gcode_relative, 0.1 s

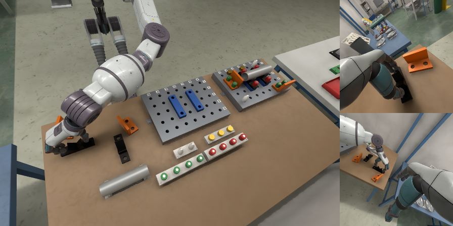R 543 -404 316, 0 0 -100, 100 0 0, 119, tips 21 -14 152, 30 130 154, 6 130 155. L 836 -269 48, 0 0 -100, -5 100 0, 68, tips 21 -14 153, 33 -102 155, 9 -102 154. Base. Camera 1169 -41 674, -45 27 -85, 38 92 9

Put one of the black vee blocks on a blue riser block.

T2 G91 G1 X-0.2 Y-0.7 Z-1.9 A0.0 B0.0 C0.0 S68.5
